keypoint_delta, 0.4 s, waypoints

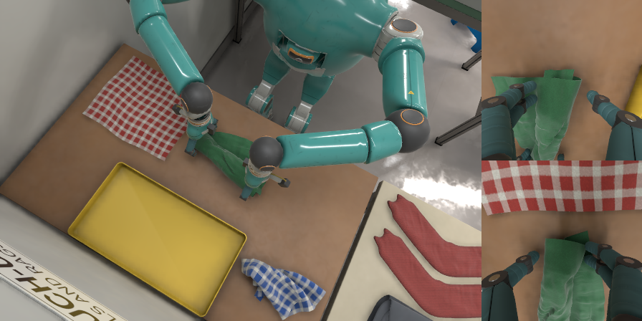R -62 850 344, -2 100 -4, 49 4 87, 70, tips 0 -44 145, 12 43 147, -12 43 147. L 91 830 215, -1 100 0, -50 -1 -87, 77, tips 0 48 146, 12 -46 147, -12 -46 147. Base. Camera 1669, 6 95 32, 100 -7 0

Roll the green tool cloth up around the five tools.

R505501509498500496502501503t500500500i500500500m500500500 L500500500498500496502500504i500500500m500500500 B500500500
